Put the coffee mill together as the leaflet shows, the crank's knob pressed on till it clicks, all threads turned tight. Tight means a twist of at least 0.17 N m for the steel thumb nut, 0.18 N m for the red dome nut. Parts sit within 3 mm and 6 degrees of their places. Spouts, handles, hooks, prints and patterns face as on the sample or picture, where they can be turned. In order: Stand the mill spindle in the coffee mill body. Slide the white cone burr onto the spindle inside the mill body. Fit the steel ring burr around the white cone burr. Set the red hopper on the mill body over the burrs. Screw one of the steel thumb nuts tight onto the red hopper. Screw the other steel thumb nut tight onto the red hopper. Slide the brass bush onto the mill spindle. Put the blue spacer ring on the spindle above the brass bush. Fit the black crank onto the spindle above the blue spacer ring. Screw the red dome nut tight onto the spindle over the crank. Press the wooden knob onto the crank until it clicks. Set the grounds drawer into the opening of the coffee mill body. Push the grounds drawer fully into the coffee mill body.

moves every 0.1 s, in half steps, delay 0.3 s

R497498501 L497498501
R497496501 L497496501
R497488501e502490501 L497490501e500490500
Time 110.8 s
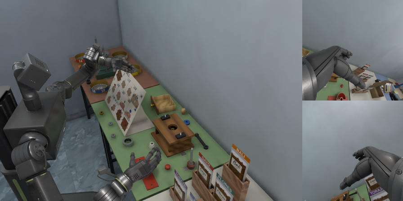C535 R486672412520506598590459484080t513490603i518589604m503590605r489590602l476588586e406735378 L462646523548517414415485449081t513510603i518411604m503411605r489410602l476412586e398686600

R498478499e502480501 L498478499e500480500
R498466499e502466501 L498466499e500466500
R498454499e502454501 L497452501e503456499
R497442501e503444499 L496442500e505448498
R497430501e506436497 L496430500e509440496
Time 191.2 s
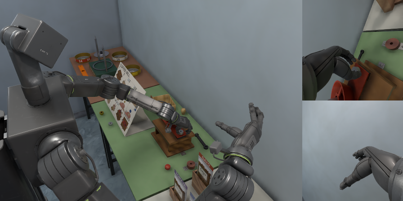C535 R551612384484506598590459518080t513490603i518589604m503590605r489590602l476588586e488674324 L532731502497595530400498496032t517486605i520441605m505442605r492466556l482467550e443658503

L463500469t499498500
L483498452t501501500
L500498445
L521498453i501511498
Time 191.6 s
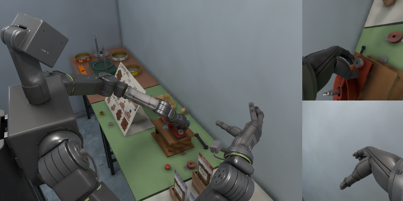C535 R552612385484506598590459518080t513490603i518589604m503590605r489590602l476588586e488674324 L528731507498595531400499496027t512480605i520440606m505441605r492466556l482467550e438657507

L532498473i500510498m501507498
L535498504i500502500m501507498
L532498531i500499501m500503499
L513500546i500498501m500499500
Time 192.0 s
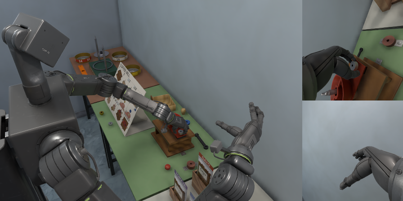C535 R551612385484506598590459518080t513490603i518589604m503590605r489590602l476588586e488674324 L527731501498595531400499496031t512481605i520440606m505435607r492466556l482467550e438658506

L493498553i500499500
L471500546t494495499
L460502527t493491499i500499500
L458500497t495492499e470496526
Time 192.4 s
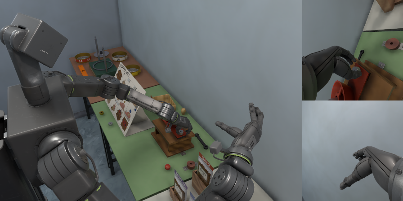C535 R551612384484506598590459518080t513490603i518589604m503590605r489590602l476588586e488674324 L532731502497595530400498496032t518486605i520441606m505441605r492466556l482467550e443658503

L463498469t500498500
L483496452t501501500
L500498445i500506499
L521500453i500511499m500503500
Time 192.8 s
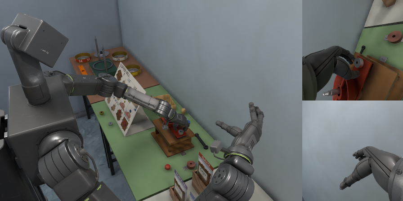C535 R552612385483506598590459518080t513490603i518589604m503590605r489590602l476588586e488674324 L528731507498595531400499496028t511480604i520440606m505440605r492466556l482467550e438657507

L532500473i499510498m500507499
L535500504i500502500m500507499
L530498529i500499500m500503499
L505498530i500497501m501500500
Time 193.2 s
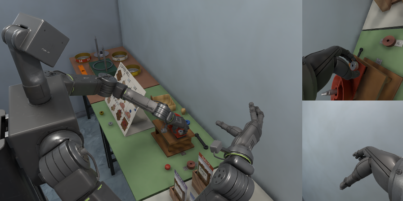C535 R551612385484506598590459518080t513490603i518589604m503590605r489590602l476588586e488674324 L528731501498595531400499496031t512481604i520440606m505435606r492466556l482467550e438658506

L481498521m500499500
L475500514t495495499i500499500
hold
Lt496496500
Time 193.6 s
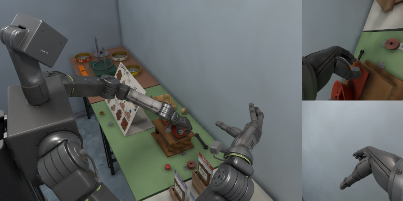C535 R551612384484506598590459518080t513490603i518589604m503590605r489590602l476588586e488674324 L532731501497595530400498496031t517485605i520441605m505442605r492466556l482467550e442658503

L494498500t499499500
hold
Lt501500500
L494500502
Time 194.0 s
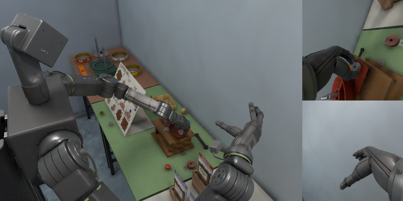C535 R551612385484506598590459518080t513490603i518589604m503590605r489590602l476588586e488674324 L529731503498595530400499496028t512481604i520440605m505441605r492466556l482467550e440658505

L486502517t501501500
L478504527
L472504511
L473504487e488500510
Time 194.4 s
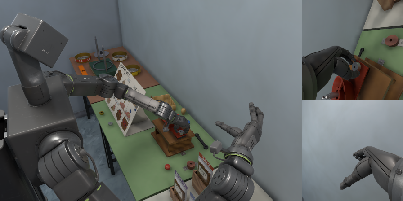C535 R551612384484506598590459518080t513490603i518589604m503590605r489590602l476588586e488674324 L529731503498595531400499496027t512480604i520440605m505441605r492466556l482467550e440658506

L484502463i499505499
L501502452i499509499
L519502458i499512499
L530502474i499510499m501508498
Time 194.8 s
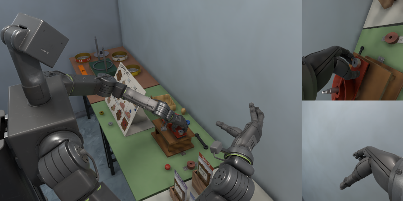C535 R552612384484506598590459518080t513490603i518589604m503590605r489590602l476588586e488675324 L526731505498595531400499496034t513481604i520432606m505438606r492466556l482467550e437658508

L535500504i500502500m501508498
L530498529i501498500m501504499
L513498546i501496500m500500501
L493498551m500498501
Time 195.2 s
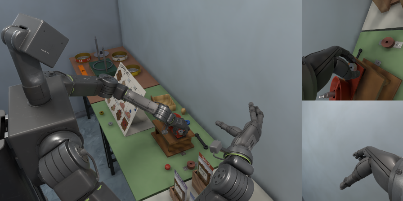C535 R551612384484506598590459518080t513490603i518589604m503590605r489590602l476588586e488675324 L529732500498595531400499496028t513481604i519443605m505438605r492466556l482467550e440659505

L471500543t495494500
L458500525t493491499
L456500495t495492499
L464498470t499498500
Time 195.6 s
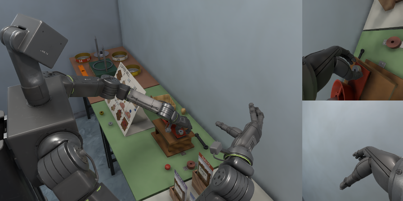C535 R551612384484506598590459518080t513490603i518589604m503590605r489590602l476588586e488674324 L532732504497595530400498496034t518488605i520441605m505441605r492466556l482467550e442658503

L483498452t501501500e499502498
L500500445i500507500
L521500453i499511499
L532500473i499510499m501508498
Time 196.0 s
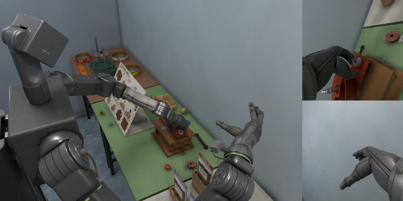C535 R552612385483506598590459518080t513490603i518589604m503590605r489590602l476588586e489675324 L527732506498595531400499496029t511479604i520434606m505440605r492466556l482467550e437658508

L535498504i500502500m500508498
L532498531i500499500m500503499
L512498548m500500501
L492498552i500498500m500499500
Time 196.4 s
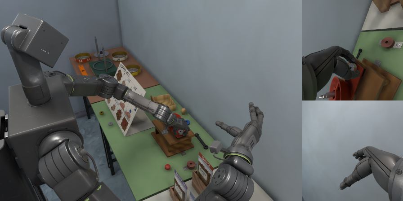C535 R551612384484506598590459518080t513490603i518589604m503590605r489590602l476588586e488674324 L529732499498595531400499496028t512481604i520442605m505439606r492466556l482467550e440659505

L470500544m500499500
L460502527t494492499
L458500497t496493499
L464498470t499498500
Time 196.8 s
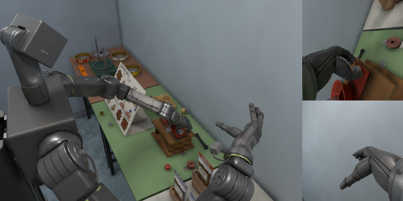C535 R551612384484506598590459518080t513490603i518589604m503590605r489590602l476588586e488674324 L532732504497595530400498496034t517487605i520441605m505441605r492466556l482467550e442658503

L481498450t501501500
L502498443i500507499
L521498453i500512499e533502474
L532498473i500510499m501508499
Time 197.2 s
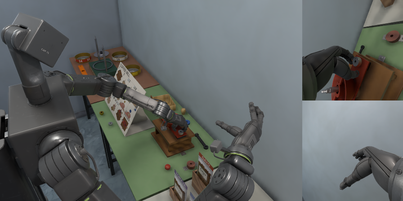C535 R552612385483506598590459518080t513490603i518589604m503590605r489590602l476588586e488674324 L527732506498595531400499496029t511479604i520434606m505441605r492466556l482467550e437658508

L535498504i500502500m501508499
L532500531i500499500m500503499
L512500548i500497501m499500500
L494498552i500498500m500499500
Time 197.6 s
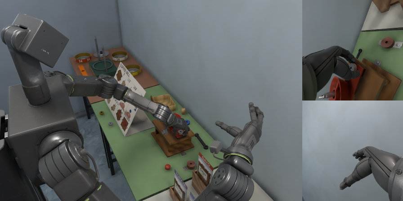C535 R551612384484506598590459518080t513490603i518589604m503590605r489590602l476588586e488675324 L529732499498595531400499496028t513481604i520442605m505439605r492466556l482467550e440659505

L486500546t495495500i500499500
Lt494492500
Lt495492499m500499500
Lt499497500
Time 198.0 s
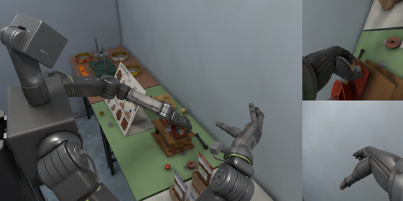C535 R551612384484506598590459518080t513490603i518589604m503590605r489590602l476588586e488674324 L532732504497595530400498496034t518488605i520441605m505441605r492466556l482467550e442658503

Lt501500500
hold
Lt501501500
hold
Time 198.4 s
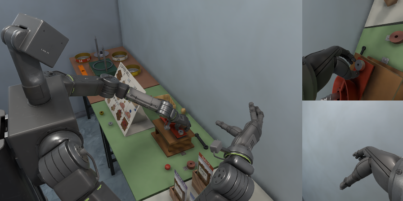C535 R552612385484506598590459518080t513490603i518589604m503590605r489590602l476588586e488674324 L531732508497595530400499496026t511479604i520441605m505440605r492466556l482467550e441658505

L489498499
L473498499
L462498490
L459498474
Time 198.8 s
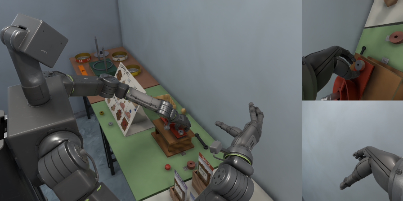C535 R551612384484506598590459518080t513490603i518589604m503590605r489590602l476588586e488674324 L531732508498595531400499496028t512481604i520441605m505440605r492466556l482467550e441658505

L475498458
L491500447
L511500448i500511499m500501500
L527500461i500512499m501506499
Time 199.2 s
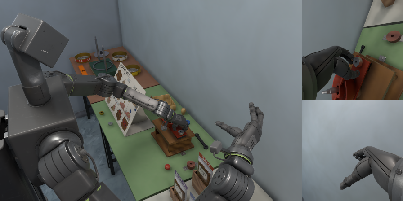C535 R551612385484506598590459518080t513490603i518589604m503590605r489590602l476588586e488674324 L527732507498595531400499496030t512481604i520436606m505440605r492466556l482467550e437658507

L535498489i500506499m501509498e542496469
L535498520i501500500m500507498
L522500541i500498500m500501500
L503500553
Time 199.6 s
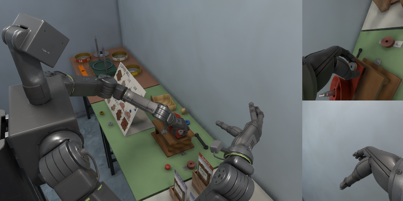C535 R551612385484506598590459518080t513490603i518589604m503590605r489590602l476588586e488675324 L528732500498595531400499496029t512481604i520441605m505436606r492466556l482467550e439659506

L482498550m500498501
L463500537t494493499i500499500
L457502511t494492499
L459500480t498496500
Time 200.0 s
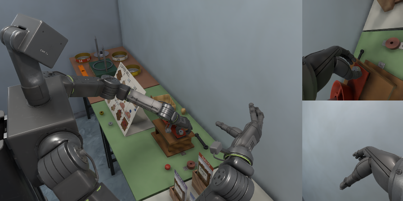C535 R551612384484506598590459518080t513490603i518589604m503590605r489590602l476588586e488674324 L532732503497595530400498496033t518487605i520441605m505441605r492466556l482467550e442658503

L473498460t500499500
L491498447t501501500i500504500
L511498448i500510499
L527498461i500512499m501505498
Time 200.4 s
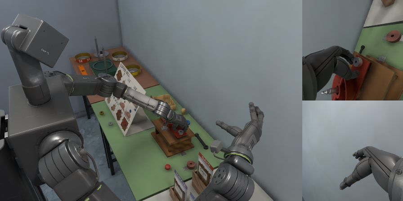C535 R552612385483506598590459518080t513490603i518589604m503590605r489590602l476588586e489675324 L527732507498595531400499496029t511480604i520437605m505440605r492466556l482467550e437658507

L535498486m501508498
L536498517i500501500m501507498
L522500539i500498500m500501500
L502500551i500497500e505488503
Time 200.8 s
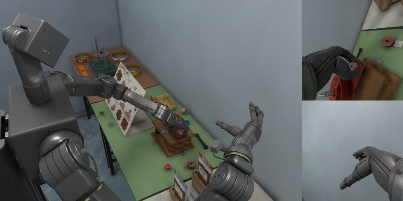C535 R551612385484506598590459518080t513490603i518589604m503590605r489590602l476588586e488675324 L528732500498595530400499496029t512481604i520441605m505436606r492466556l482467550e439659506

L479500549
L463502540t493495500
L457502518t491494500
L460500484t494495499
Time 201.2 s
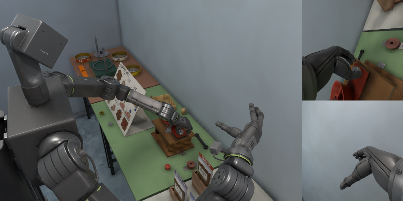C535 R551612384484506598590459518080t513490603i518589604m503590605r489590602l476588586e488674324 L532732502497595530400499496031t519486605i520442605m505441605r492466556l482467550e442659503

L472498461t499499500
L490498445i500504500
L510498447i500510499
L529498454t501501500i500513499
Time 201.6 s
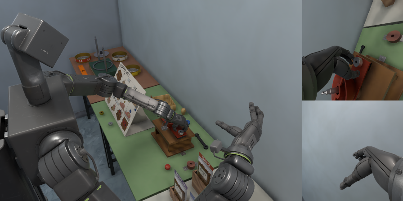C535 R552612385483506598590459518080t513490603i518589604m503590605r489590602l476588586e488674324 L527732507498595530400499496029t512480604i520437605m505441605r492466556l482467550e438658507

L538498470i500514499
L536496506i500506499m502506498
L519498526i500499500m501502499
L491500526i500496500m501500500
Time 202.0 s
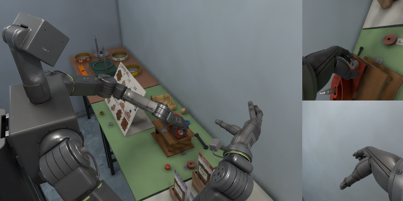C535 R551612386483507598590459518080t513490603i518589604m503590605r489590602l476588586e488674324 L528732502497595530400499495031t512480605i520439605m503436606r492466556l482467550e439659506

L474500519m500499501
Lt496496500
L484500506t496497499
Lt498498500
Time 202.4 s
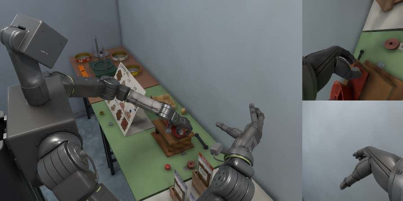C535 R551612383484506598590459517080t513490603i518589604m503590605r489590602l476588586e488674324 L532732501497595530400499496029t516484605i520443605m506441605r492466556l482467550e442659503

Lt499500500
Lt500501500
Lt501501500
L497500500
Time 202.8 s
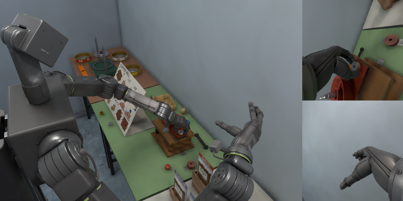C535 R551612385484506598590459518080t513490603i518589604m503590605r489590602l476588586e488674324 L529732503498595530400499496027t512480604i519441605m505440606r492466556l482467550e439659505

L497502500
Lt500495500i500504500m500506499
hold
Lm500501500
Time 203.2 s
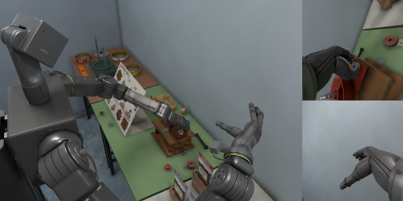C535 R551612384484506598590459518080t513490603i518589604m503590605r489590602l476588586e488674324 L529732503498595531400499496028t512481604i519441605m505440606r492466556l482467550e439659505

Lt500497499i500501500m500502499
Lt501487497i500504499m500507498r500500498l501500498
Lt502479493i499509498m499512496
Lt502483495i499507498m499510497r500500497
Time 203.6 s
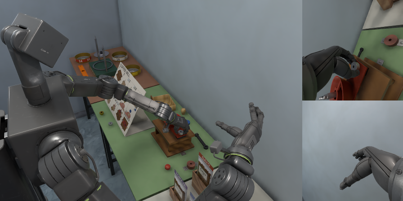C535 R551612384484506598590459518080t513490603i518589604m503590605r489590602l476588586e488674324 L529732503498595531400499496023t512478604i520443605m505442605r492466556l482467550e439659505

Lt502483495i499508498m499511496l501500498
L499498498500504500500r500500498
L497498500500510500500r500500498l500500498
L497498500500520500500r500500498l500500498e501488507
L494498500500530500500
L494498500500538500500t501483495r500500498l500500498
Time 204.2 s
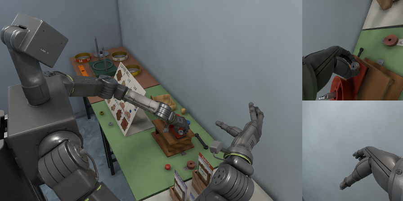C535 R551612384484506598590459518080t513490603i518589604m503590605r489590602l476588586e488674324 L529732503498595531400499497021t513477604i520444605m504443605r492466552l483467547e439659505

L494500500500542500500
L494500500500544500500t499482494i499509497r500500498l500499498
L494500500499546498500m501510496r500499498
L494500500499546498500t498480493i499510497m501511496
